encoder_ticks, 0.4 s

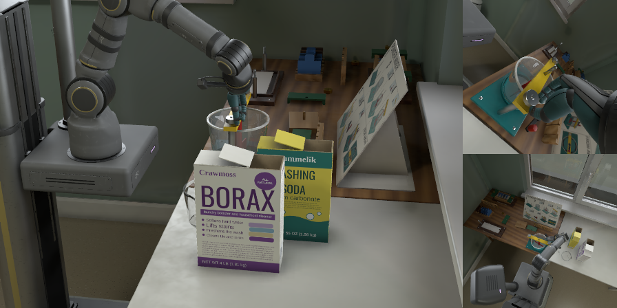R joints -2 15 -20 102 41 80 -124, 435 -3 173, 3 -1 -100, -2 100 -1, 22, tips 14 27 103, 11 66 105, 3 58 104. Torso joints 485. Base. Camera 682 -1574 821, -15 89 -42, 99 16 -1
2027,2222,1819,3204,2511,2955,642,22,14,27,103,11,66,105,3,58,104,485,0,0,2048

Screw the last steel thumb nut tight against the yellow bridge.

2041,2242,1839,3173,2497,2985,603,34,13,12,105,19,62,106,3,61,105,485,0,0,2048
